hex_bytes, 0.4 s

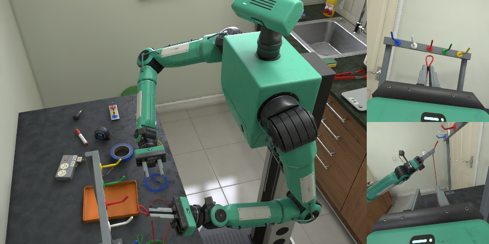R -108 998 874, 23 1 -97, -97 0 -23, 41. L -95 895 635, -88 -40 -24, -26 -1 97, 7. Base. Camera 1309, 0 65 76, 100 1 0

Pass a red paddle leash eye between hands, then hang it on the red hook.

800800800800800800A1A8D680E871800800800FEF800800800
